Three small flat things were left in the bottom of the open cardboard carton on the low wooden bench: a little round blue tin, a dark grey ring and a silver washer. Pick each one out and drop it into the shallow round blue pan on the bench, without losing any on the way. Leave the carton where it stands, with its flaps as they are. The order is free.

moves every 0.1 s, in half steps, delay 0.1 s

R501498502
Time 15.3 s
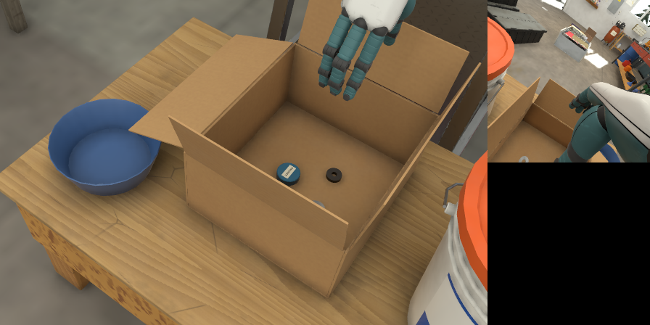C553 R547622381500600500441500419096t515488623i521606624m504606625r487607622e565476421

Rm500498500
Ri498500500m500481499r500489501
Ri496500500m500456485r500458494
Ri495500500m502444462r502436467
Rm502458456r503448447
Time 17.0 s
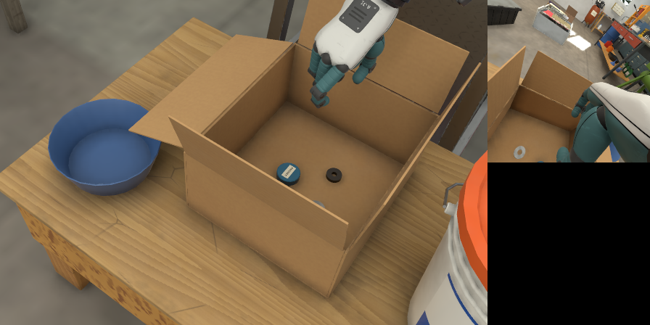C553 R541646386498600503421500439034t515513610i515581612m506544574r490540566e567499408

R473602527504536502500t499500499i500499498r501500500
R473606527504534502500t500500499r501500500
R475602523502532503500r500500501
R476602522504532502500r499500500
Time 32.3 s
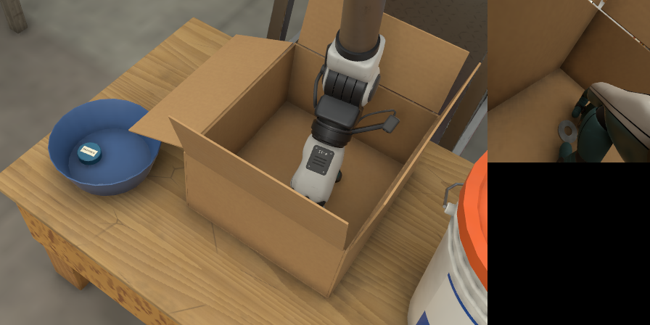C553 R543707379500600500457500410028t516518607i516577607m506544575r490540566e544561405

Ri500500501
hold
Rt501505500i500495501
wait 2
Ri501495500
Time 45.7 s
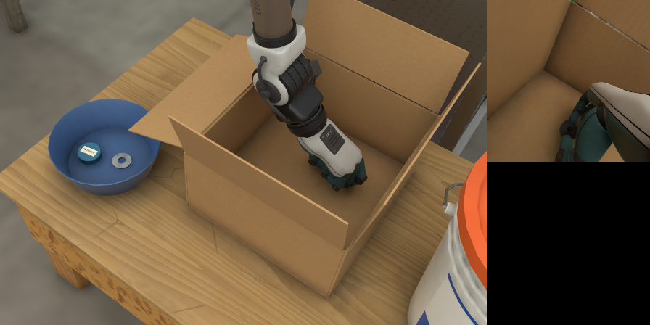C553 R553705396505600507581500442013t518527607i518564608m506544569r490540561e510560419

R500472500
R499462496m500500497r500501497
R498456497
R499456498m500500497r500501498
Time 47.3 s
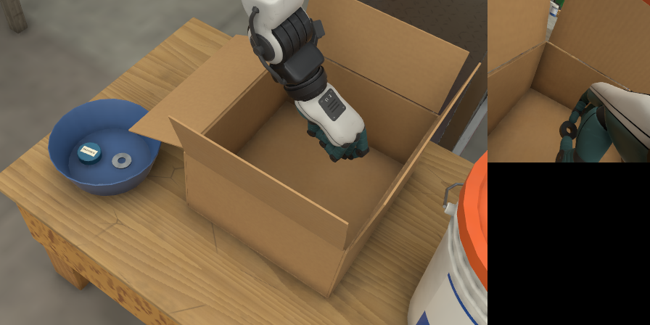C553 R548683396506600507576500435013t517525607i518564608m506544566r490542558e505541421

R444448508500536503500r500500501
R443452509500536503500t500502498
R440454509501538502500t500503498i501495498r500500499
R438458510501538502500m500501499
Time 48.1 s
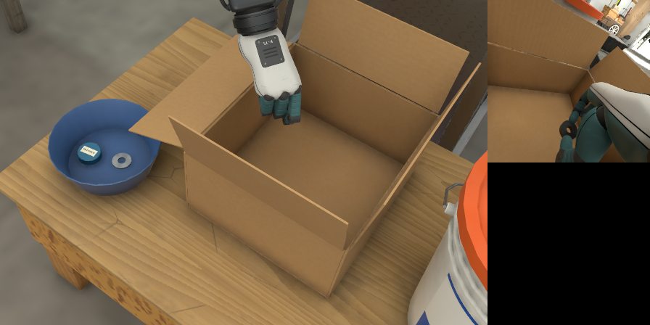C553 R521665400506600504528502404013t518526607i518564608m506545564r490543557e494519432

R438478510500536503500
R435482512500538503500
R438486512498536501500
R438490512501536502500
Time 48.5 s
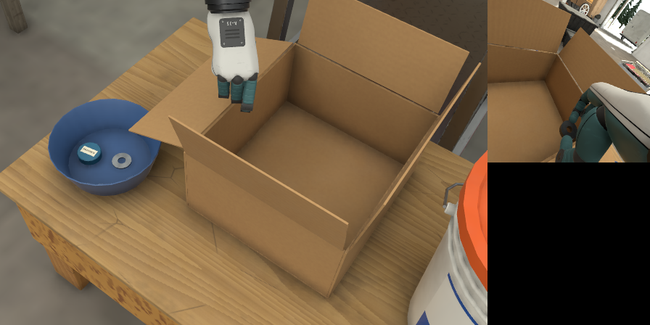C553 R507661402506600501502501400013t518526607i518564608m506545564r490543557e491515436

R433496513501538502500
R435500512500538503500m500500499r500500499
R435504512500538503500
R435508512500538503500t499503498i501493497
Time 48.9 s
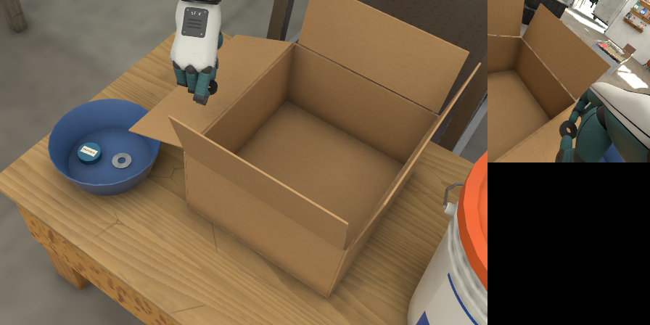C553 R493662405505600500474502404013t518526607i518564608m507545563r490543556e489515439

R433510513500536503500
R433514513501536502500t499504498
R433516513502538503500
R435520512501538504500
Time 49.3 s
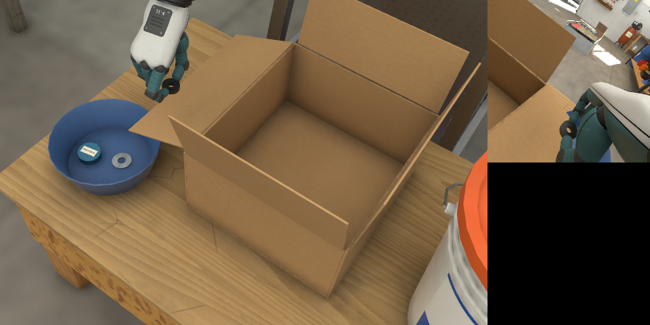C553 R478666408504600500448502414013t517527607i517564608m507545563r490543556e487519441

R435524512500536503500
R435528512501538502500t500503498
R441532510502538503500
R446538507501536504500t500504498
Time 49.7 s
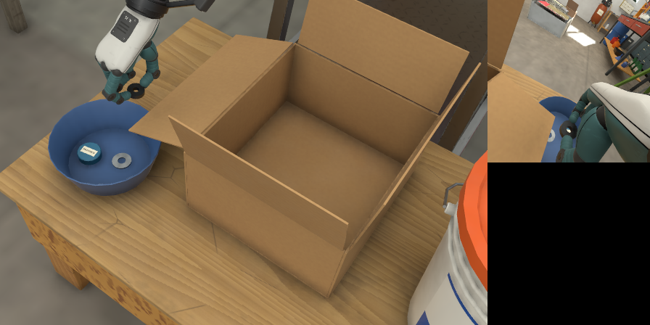C553 R464672410503600499427502432013t517527607i517564608m507545563r490543556e486525440

R453548504501536504500i502492496
R461558501502534503500
R469570498502530503500
R476576497501522502500
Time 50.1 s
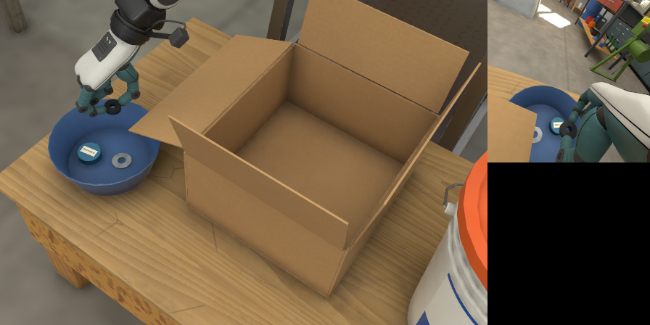C553 R455685411501600500412501452013t517527607i518564608m507545563r490543556e488539435

R489572498501514502500
R496560498500508503500
R500544497500504503500
R500530500
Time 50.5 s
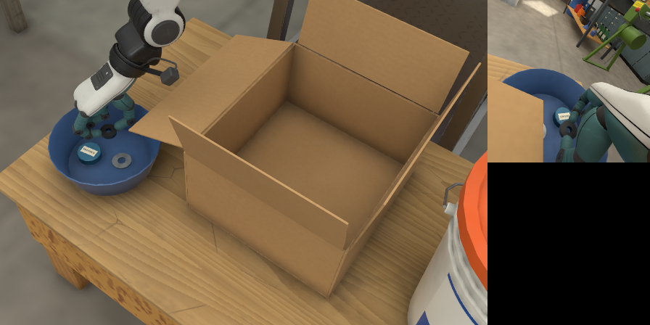C553 R453699410501600500409501459013t517527607i518564608m507545563r490543556e491553434

R501516502
R501506502
hold
hold
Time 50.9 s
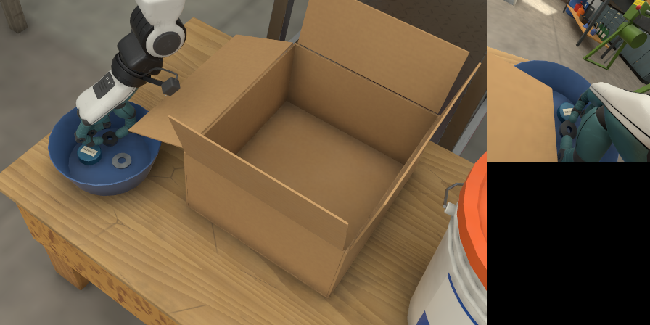C553 R453701410500600500409500459013t517527607i518564608m507545563r490543556e491556434

hold
Rt500502499i500496499
Rt500500499i500499500
Rt500498500i500502500
Rt499495501i500505500
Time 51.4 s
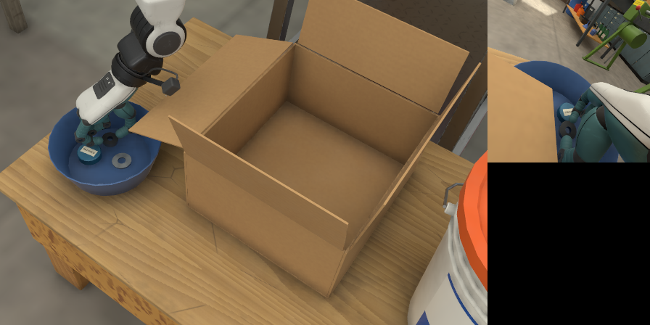C553 R453701410500600500409500459014t517526607i518565609m507545563r490543556e491556434

Rt499491500i499512499m500499503r500499502
Rt498491500i498512499m500500506r500499505
Rt499494499m500498507r500497507
Ri499503500m500500506r500498506
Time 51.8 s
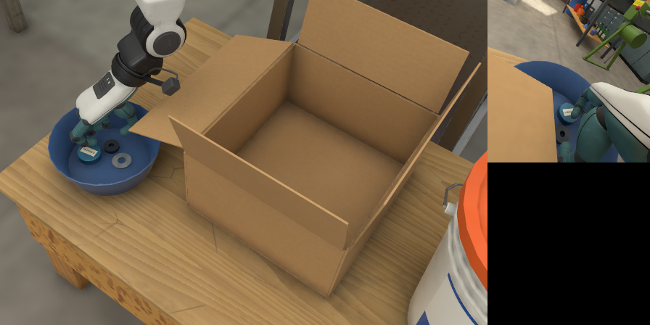C553 R453701410500600500409500459029t516516607i516577608m507544569r490541561e491556434

Rm500500505r500499505
hold
Rm500500502
hold
R502486499m500500501
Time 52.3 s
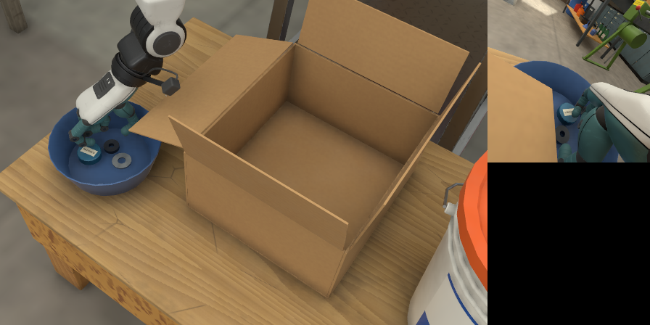C553 R453701410500600500409500459030t516516607i516578608m507544573r490540566e491556434

R501470502
R500450503
R495432503
R492416506t500501500
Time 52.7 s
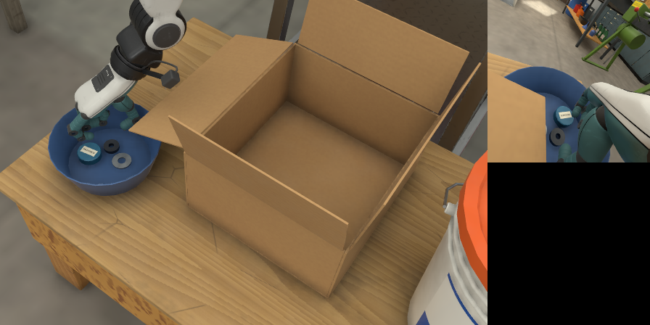C553 R453694411500600500409500459030t516516607i516578608m506544574r490540566e490547434

R487402509
R485404510
R485412510
R488430511
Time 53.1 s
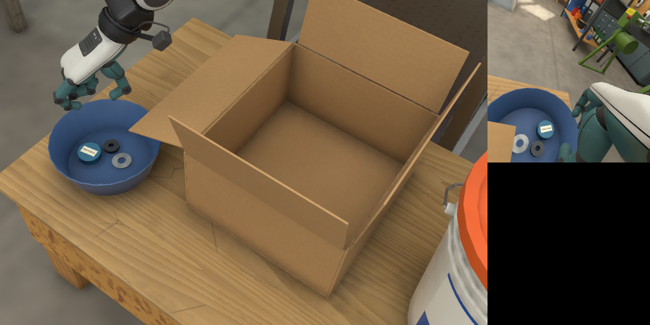C553 R450675412500600500409500459029t516517607i516578608m506544574r490540566e489528436

R491448509
R493466505
hold
hold
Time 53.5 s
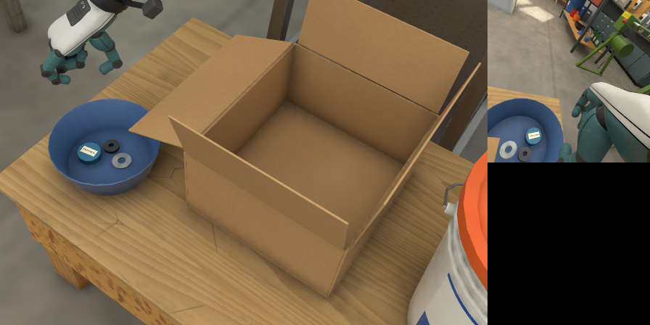C553 R448666414500600500409500459029t516517607i516578608m506544574r490540566e489521438

R503498500
hold
hold
hold
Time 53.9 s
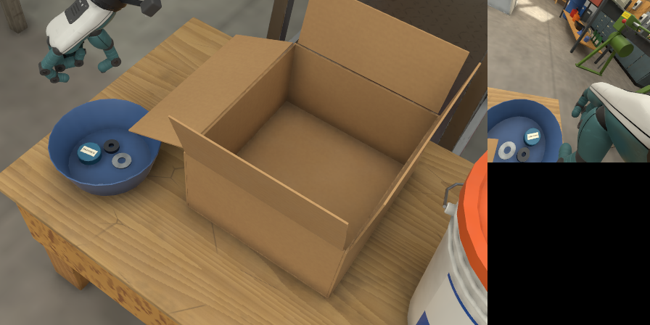C553 R448666414500600500409500459029t516517607i516578608m506544574r490540566e489521438

hold
hold
hold
hold
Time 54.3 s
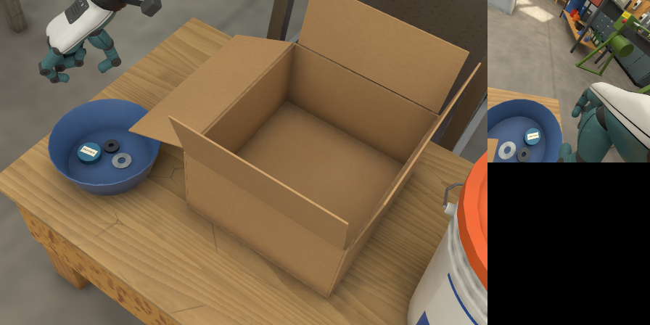C553 R448666414500600500409500459029t516517607i516578608m506544574r490540566e489521438

done
